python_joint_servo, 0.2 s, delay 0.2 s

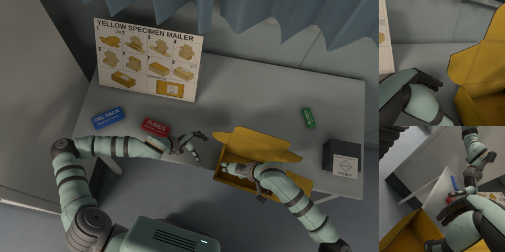R joints 53 52 -43 118 103 -74 -10, 422 -73 933, 16 8 -98, -5 100 7, 36, tips 13 15 104, 18 64 105, 3 64 106. L joints 50 59 -57 122 51 -47 120, 464 59 918, -5 -79 -61, -98 -6 17, 80, tips 13 7 104, 17 -85 106, 4 -85 105. Torso joints 239. Base. Camera 130 -23 2070, 33 13 -94, 37 -93 0
right.servo_j([0.922, 0.914, -0.757, 2.066, 1.800, -1.295, -0.173])
right.gripper.move(0.036)
right.move_thumb(0.013, 0.015, 0.104)
right.move_index(0.018, 0.064, 0.105)
right.move_middle(0.003, 0.064, 0.106)
left.servo_j([0.870, 1.034, -0.997, 2.132, 0.881, -0.815, 2.099])
left.gripper.move(0.080)
left.move_thumb(0.013, 0.007, 0.104)
left.move_index(0.017, -0.085, 0.106)
left.move_middle(0.004, -0.085, 0.105)
torso.move(0.239)
base.move(0.000, 0.000, 0.000)

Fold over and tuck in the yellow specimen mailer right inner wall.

right.servo_j([0.760, 1.159, -0.613, 2.234, 1.772, -1.265, -0.246])
right.gripper.move(0.040)
right.move_thumb(0.013, 0.013, 0.104)
right.move_index(0.018, 0.065, 0.105)
right.move_middle(0.003, 0.066, 0.106)
left.servo_j([1.154, 0.975, -1.186, 2.092, 1.066, -0.887, 1.704])
left.gripper.move(0.073)
left.move_thumb(0.013, 0.001, 0.105)
left.move_index(0.017, -0.083, 0.106)
left.move_middle(0.004, -0.082, 0.105)
